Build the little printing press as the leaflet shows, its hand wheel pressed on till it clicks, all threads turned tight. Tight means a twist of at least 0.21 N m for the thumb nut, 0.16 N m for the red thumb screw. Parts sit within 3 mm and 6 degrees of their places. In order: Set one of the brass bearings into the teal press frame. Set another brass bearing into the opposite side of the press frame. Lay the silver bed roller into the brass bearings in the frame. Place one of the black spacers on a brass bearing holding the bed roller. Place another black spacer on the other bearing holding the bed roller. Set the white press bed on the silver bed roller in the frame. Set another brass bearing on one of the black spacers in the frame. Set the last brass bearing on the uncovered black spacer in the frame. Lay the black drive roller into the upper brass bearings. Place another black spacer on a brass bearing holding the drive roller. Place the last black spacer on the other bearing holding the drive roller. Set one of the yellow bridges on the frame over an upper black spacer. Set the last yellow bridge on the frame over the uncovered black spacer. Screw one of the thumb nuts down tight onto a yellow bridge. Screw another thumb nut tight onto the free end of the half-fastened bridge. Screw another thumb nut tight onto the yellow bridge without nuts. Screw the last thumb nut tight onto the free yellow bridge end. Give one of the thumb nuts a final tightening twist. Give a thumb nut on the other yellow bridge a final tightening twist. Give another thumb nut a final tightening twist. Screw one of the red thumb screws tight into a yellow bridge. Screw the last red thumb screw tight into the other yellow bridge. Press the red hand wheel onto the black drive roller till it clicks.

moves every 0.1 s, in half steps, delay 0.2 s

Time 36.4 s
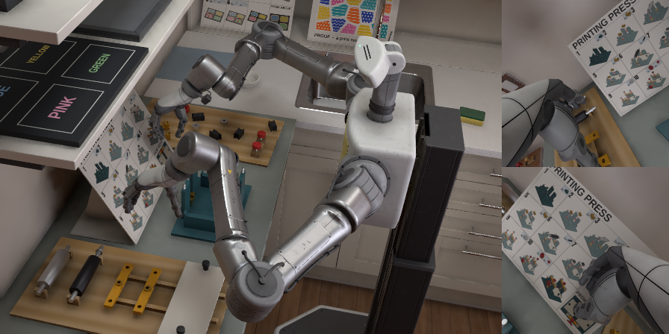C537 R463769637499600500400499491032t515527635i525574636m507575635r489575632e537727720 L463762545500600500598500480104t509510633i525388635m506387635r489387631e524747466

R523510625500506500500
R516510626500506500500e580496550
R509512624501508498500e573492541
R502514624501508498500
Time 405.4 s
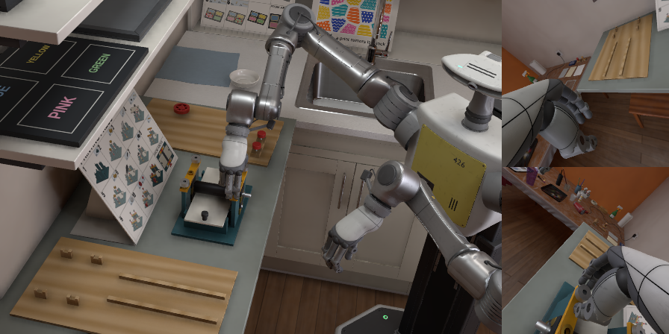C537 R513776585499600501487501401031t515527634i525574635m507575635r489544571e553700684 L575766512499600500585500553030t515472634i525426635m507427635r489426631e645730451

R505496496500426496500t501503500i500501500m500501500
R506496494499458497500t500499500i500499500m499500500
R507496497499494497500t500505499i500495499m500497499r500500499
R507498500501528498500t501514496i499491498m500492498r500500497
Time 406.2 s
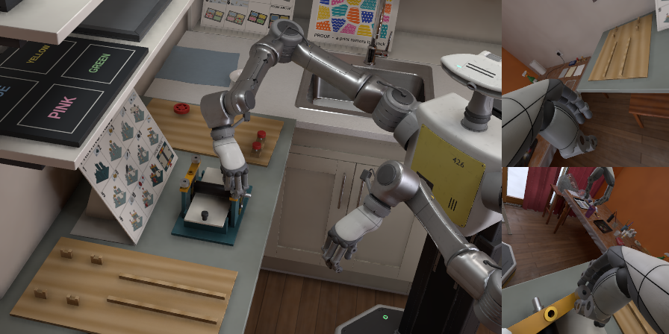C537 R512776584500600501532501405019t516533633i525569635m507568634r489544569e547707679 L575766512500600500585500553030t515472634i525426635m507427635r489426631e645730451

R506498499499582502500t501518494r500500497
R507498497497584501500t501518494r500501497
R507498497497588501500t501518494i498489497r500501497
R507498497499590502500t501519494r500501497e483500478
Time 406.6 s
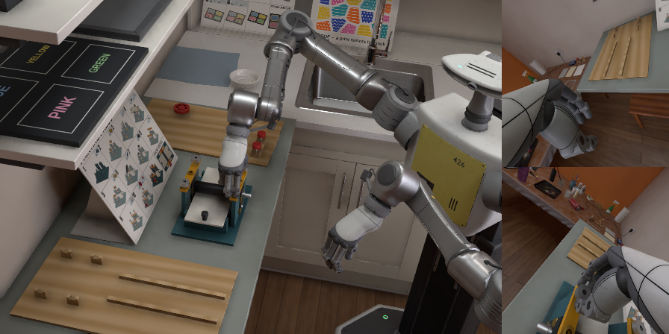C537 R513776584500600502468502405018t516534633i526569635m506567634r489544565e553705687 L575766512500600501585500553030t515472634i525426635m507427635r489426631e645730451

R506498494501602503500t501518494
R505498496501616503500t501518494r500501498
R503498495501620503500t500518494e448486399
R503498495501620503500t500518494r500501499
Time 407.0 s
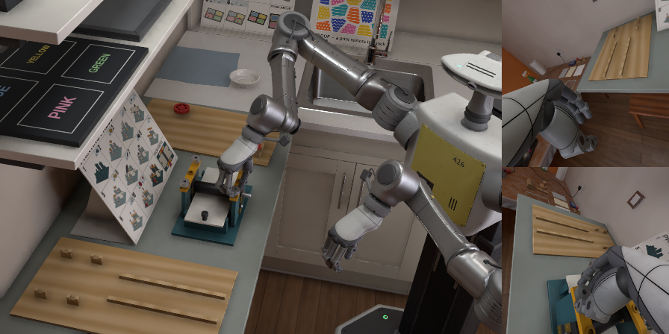C537 R513776584501600501415501447018t516534633i526569635m506567634r489545561e550705684 L575766512500600500585500553030t515472634i525426635m507427635r489426631e645730451

R503498495503622502500t500518494m500494498e455476372
R502498497503622502500t500518494
R500498496503622502500t500518494e475480378
R502498497504616500500t500518494i498490497m500495498e495458381
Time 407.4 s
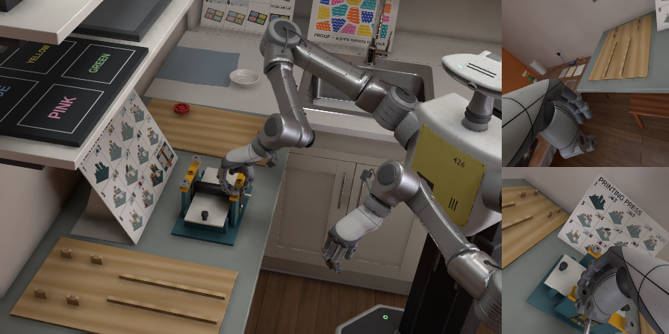C537 R513776584501600499405501533018t516533633i526569635m506567634r489546560e541702663 L575766512500600500585500553030t515472634i525426635m507427635r489426631e645730451

R502498497504590500500t500518494e508448401
R501496498503564502500t500517494e514454426
R503498499502550501500t500517495e520450430
R503500499503546499500t500518494i499489496m500494497e546420404
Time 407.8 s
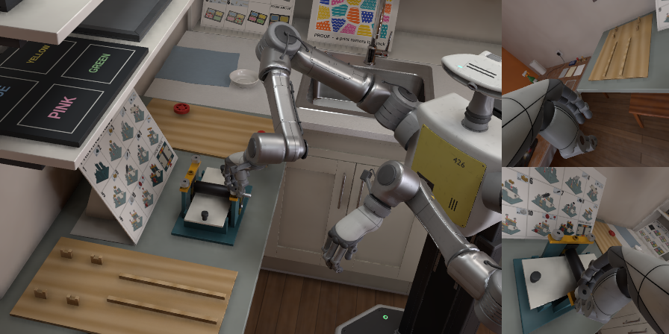C537 R513777584500600500457500590019t516534633i525569635m506567634r489546560e539694641 L575767512500600500585500553030t515472634i525426635m507427635r489426631e645730451

R501498498502546501500t500518494e559414388
R501496498501544503500t499518494m500494498e555438398
R500496500500538500500t499516495i498490497m500494498e540464417
R499496502500516500500t500507498i499495499m500497499e527482446
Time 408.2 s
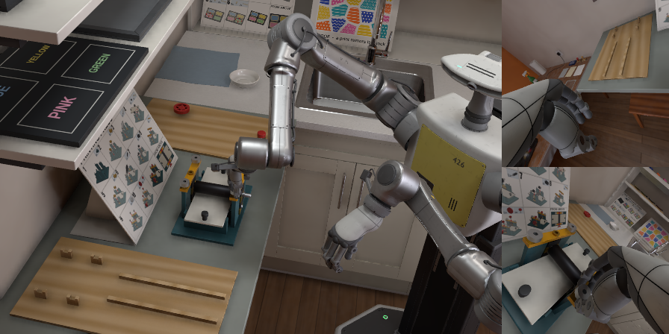C537 R513777584500600501491499600018t516534633i526569635m506567634r489546560e548679624 L575766512500600500585500553030t515472634i525426635m507427635r489426631e645730451

R502496501502488501500t500499500i500499500m500499500
R502496501502480501500i500501500m500500499
R502496501499488502500t500499500m500501500
hold
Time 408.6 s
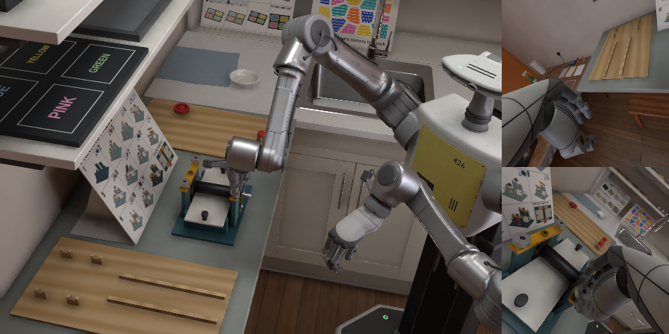C537 R513776584501600501503499600020t516533633i526570635m506568634r489546560e555673614 L575767512500600501585500553030t515472634i525426635m507427635r489426631e645730451

R500498500500500500500t500498500i500501500m500502500
Ri500502500m500503500
hold
hold
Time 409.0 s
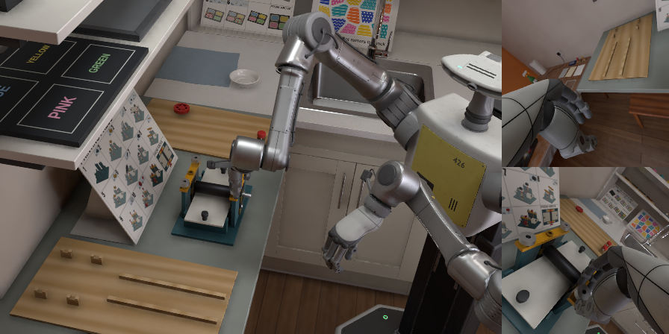C537 R513776584500600501497499600023t516532633i526572635m506570634r489546560e555672614 L575766512499600501585500553030t515472634i525426635m507427635r489426631e645730451

Rt500499500r500499502
R502498504t500498501m500501501r500499506
Rt499497501i499501500m500502501r500498508
R501500503r500498507
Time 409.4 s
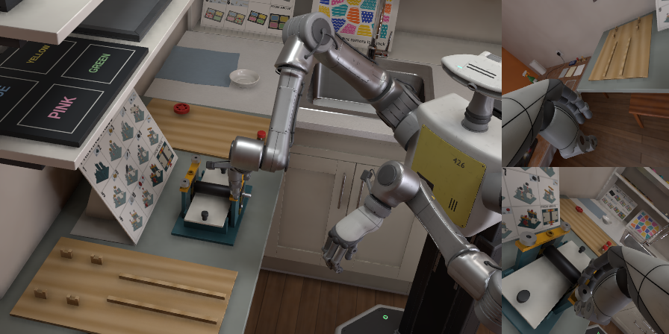C537 R513776583500600501497499600027t515530633i526574635m506572634r489546561e555672614 L575767512499600501585500553030t515472634i525426635m507427635r489426631e645730451

R501500503r500499505
Rt500499500m501501500
hold
R503498502500486500500r500500501
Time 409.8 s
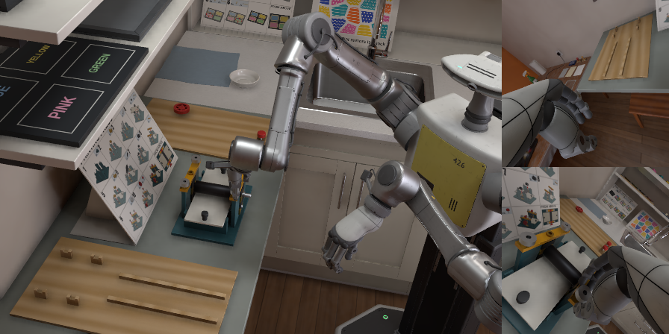C537 R513776584500600501497499600031t515527634i525574635m506574635r489543570e555672614 L575767512499600501585500553030t515472634i525426635m507427635r489426631e645730451

R504498505500440500500e478512562
R506496506500400500500e451540627
R504498505498382499500e444568656
R501498506497380501500e458578653
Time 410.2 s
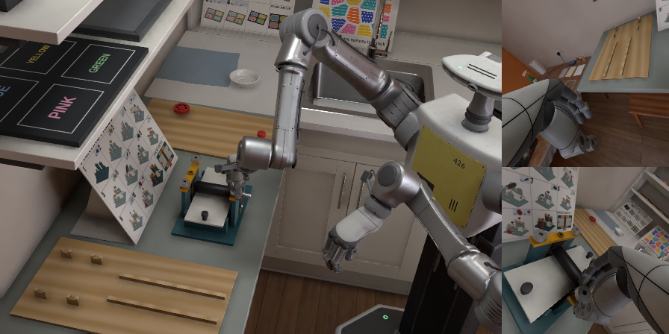C537 R513776584501600502469499595032t515527634i525575635m507575635r489544571e553672620 L575767511499600501585500553030t515472634i525426635m507427635r489426631e645730451

R501498503497380501500
R503498499496380500500
R506498499497378498500
R505498503498380499500e526562632
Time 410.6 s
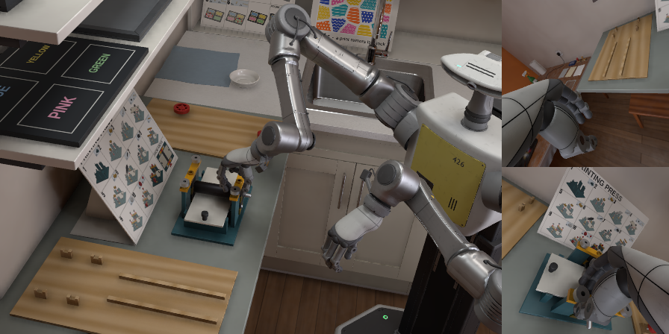C537 R513776585500600502407500536032t515527634i525575635m507575635r489544571e545685651 L575766512500600501585500553030t515472634i525426635m507427635r489426631e645730451

R504498505497380501500
R501498506496384500500
R501496503496400500500e529510551
R500496500497416498500
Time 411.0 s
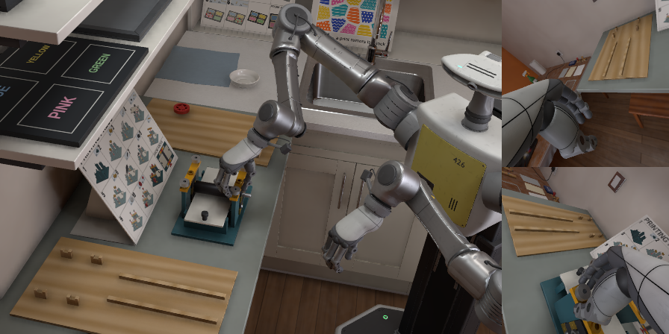C537 R513776585500600503413501450032t515527634i525575635m507575635r489544571e551696678 L575766512499600501585500553030t515472634i525426635m507427635r489426631e645730451

R501496498497422498500
R500496500498424499500e494504494
R500496500498426499500e482522491
R503498499498426499500t500501500i500499500m500499500e472536485
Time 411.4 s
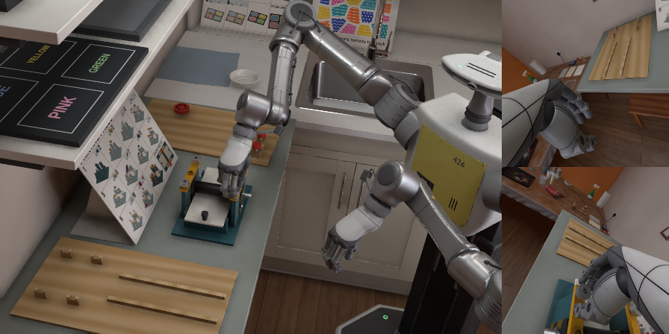C537 R513776585500600502460502408032t515527634i525575635m507575635r489544571e555696685 L575767512500600501585500553030t515472634i525426635m507427635r489426631e645730451

R501498498499418497500t501505500i500496500m500496500e459550474
R504496498499404497500i500495500m500495500e449556456
R505496496499410497500t501505500i500499500m500495500
R507496497499436497500t500502499i500497499m500499499
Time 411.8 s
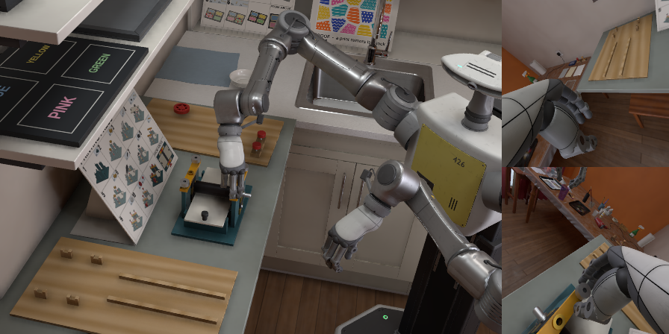C537 R512776585499600501508501400030t515528634i526575636m507573635r489544571e550703683 L575766512499600500585500553030t515472634i525426635m507427635r489426631e645730451

R508496498t500508497i499495498m500497498r500500498
R507496500501508498500t501515495i499491498m499494497r500500497
R506496501501544498500t500509497i499496499m500495498r500500497
R503498502502576501500t500510497i499496499m500494498r500500497
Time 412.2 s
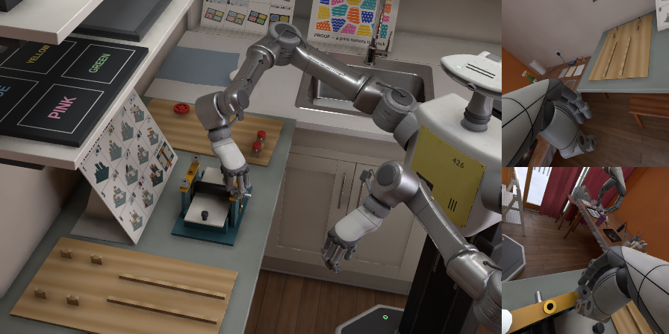C537 R512776585499600500552500414021t516533633i525571635m507571635r489544570e544709676 L575767512500600501585500553030t515472634i525426635m507427635r489426631e645730451

R503498502502594501500t500512497i499495499m500493498r500500497e536476544
R504496500499592502500t500514496i499493498m500492497r500500497
R504498500499584502500t500515495i499491497m500491496r500500497
R503498499499582502500t500516494m500490496r500501497
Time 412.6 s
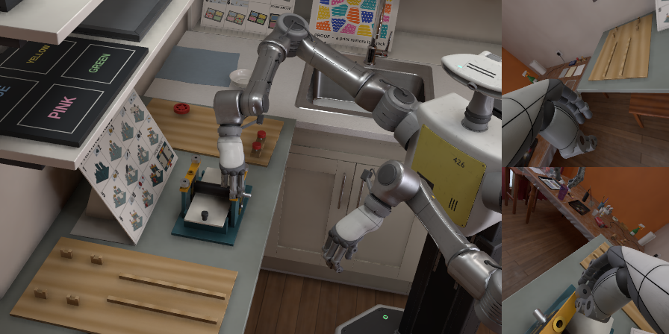C537 R513776585500600502499502400020t516535633i525571635m507571635r489544566e550706683 L576766512499600501585500553030t515472634i525426635m507427635r489426631e645730451

R503498499498586503500t500516495r500501497
R504498498498588503500t500516494e493504493
R504498498498594503500t500516494m499492497r500501498
R503498499499606502500t500516494
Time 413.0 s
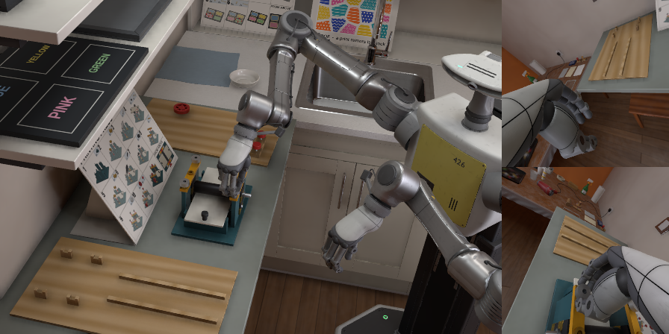C537 R513776585501600502441502420019t516535633i526571634m507570634r489545562e553706688 L575766512500600501585500553030t515472634i525426635m507427635r489426631e645730451

R501498498499616502500t500516494r500501499e452490418
R499498497501620503500t500516495r500501499
R500496500503622502500t500517494i498492498m500494498e450476376
R500496500504622500500t500518494
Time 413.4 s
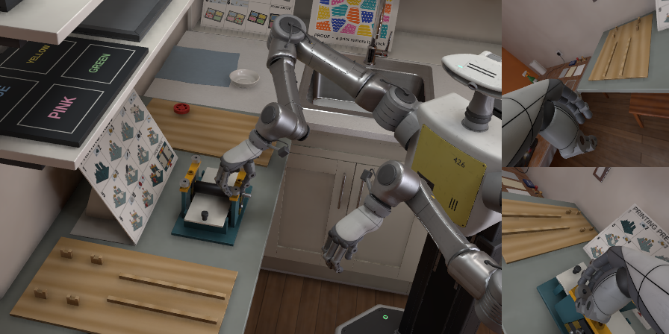C537 R513776584501600500403501475019t516535633i526570634m506569634r489546561e547705679 L575766512500600500585500553030t515472634i525426635m507427635r489426631e645730451

R499498502504620500500t501519494e468482378
R501498503503620499500t501519493i499494498e484472383
R501498503503606499500t501520493m500496498e500452394
R502496504503578499500t501520493e511450415
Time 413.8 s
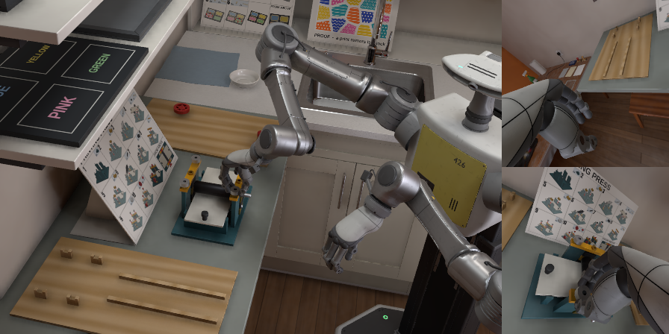C537 R513776584500600499427500569019t516533633i526568634m506567634r489546560e539701655 L575767512500600501585500553030t515472634i525426635m507427635r489426631e645730451

R502496504503554499500t500520494e514458436
R502498504503544499500t500519494e527442427
R502498504501544498500t500519494e550414402
R502496504500544500500t500519494e557418394
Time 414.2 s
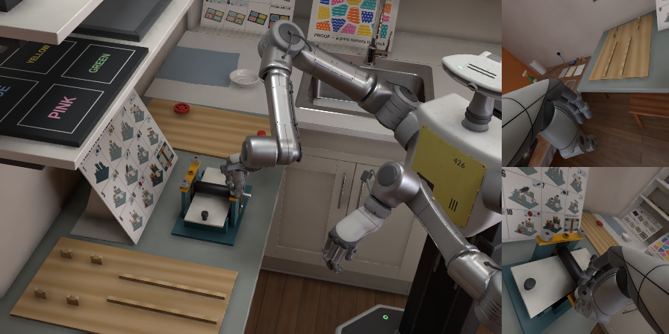C537 R513777584500600500473499596019t516534633i526569634m506568634r489546560e540691638 L575767512500600501585500553030t515472634i525426635m507427635r489426631e645730451

R502496504500542500500t500519494e551446404
R501496506500536500500t500516495i499495499m500496499e537470422
R501496506500510500500t500506499i499498500m500498500e524482454
R501496506500478500500t500499500i500500499m500500499
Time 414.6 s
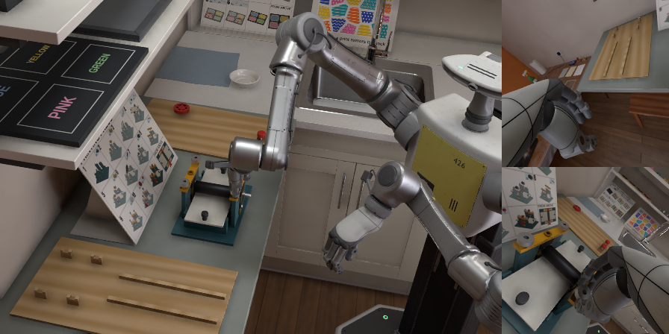C537 R513777584500600501504499600019t516534633i526569634m506568634r489546560e551675619 L576767511500600501585500553030t515472634i525426635m507427635r489426631e645730451

R503498507499436497500i500501500m500501500e490500543
R504500505500400496500e461530608
R503502502499382497500t500501499i500502500m500501500e444564649
R503502502497380498500i500502500m500502500e450580658
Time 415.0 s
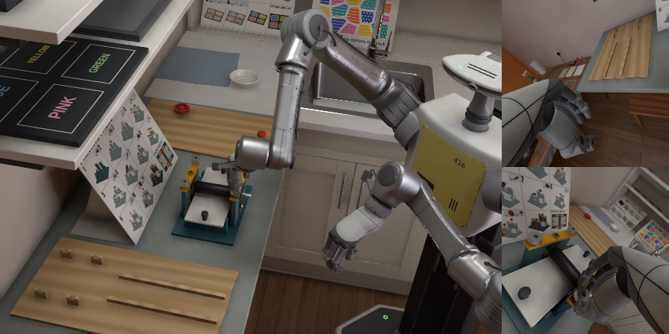C537 R513776584500600502475498597023t515530634i526570634m506569634r489546560e554672618 L576766512499600501585500553030t515472634i525426635m507427635r489426631e645730451

R503500502497380498500i500501500
R505498503497378498500
R506500501497378498500
R506500501497378498500e522566641
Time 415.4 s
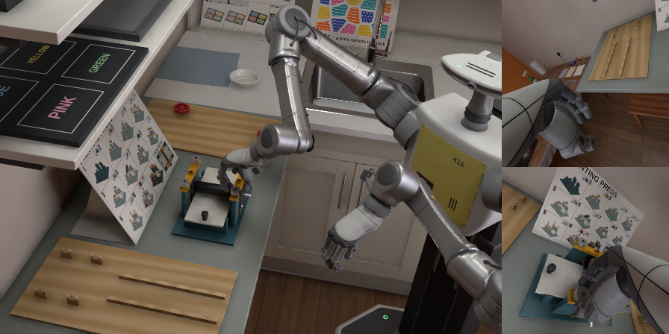C537 R513776584500600502409499543026t515529633i526571634m506571634r489546560e545685649 L575766512500600501585500553030t515472634i525426635m507427635r489426631e645730451

R504500505497378498500
R501500506497380498500t500499500m500501500r500499502
R502496501497394498500
R503496499497410498500e521498530
